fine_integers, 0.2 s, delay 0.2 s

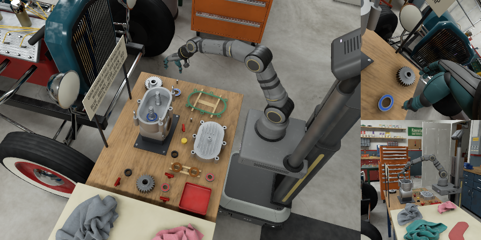R 599 -159 921, 0 0 -100, 99 -13 0, 67, tips 13 -1 105, 18 79 105, 3 79 106. Base. Camera 273 860 2028, 15 -54 -83, -96 -28 1
59936,-15949,92127,-23543,-20762,34,6660,1301,-51,10457,1772,7862,10545,327,7876,10568,0,0,0

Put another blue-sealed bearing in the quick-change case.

59082,-16461,81236,-21273,-23119,-84,6647,1307,-46,10459,1817,7902,10533,322,7895,10569,-18,6,1
